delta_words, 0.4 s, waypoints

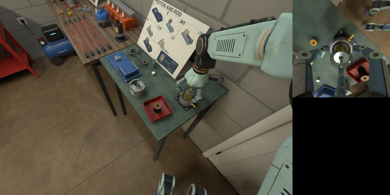R 208 504 367, 0 100 0, -73 0 -68, 68, tips 0 -43 147, 36 21 147, -36 21 146. Base. Camera 580, 0 83 56, 100 0 0

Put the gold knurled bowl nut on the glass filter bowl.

R right 3 up 55 away 5 ccw 1 open 1t500500500i500501500m499500500 B500500500
